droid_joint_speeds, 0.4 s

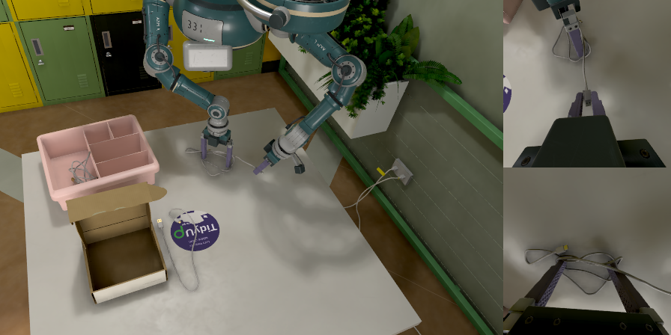R joints 50 -15 -118 68 -124 64 -80, 168 80 762, 0 0 -100, -3 100 0, 80. L joints 62 72 -121 102 -75 29 85, 183 243 809, -7 -43 -90, -97 23 -3, 16. Torso joints 633. Camera 1058 471 1762, -66 -19 -72, -38 92 10

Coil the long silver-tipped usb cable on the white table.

[0.02, 0.00, -0.01, 0.01, 0.03, -0.01, -1.98, 0.00, -0.08, -0.55, 0.20, -0.34, 0.22, 0.39, -0.89, 1.00, -0.002]
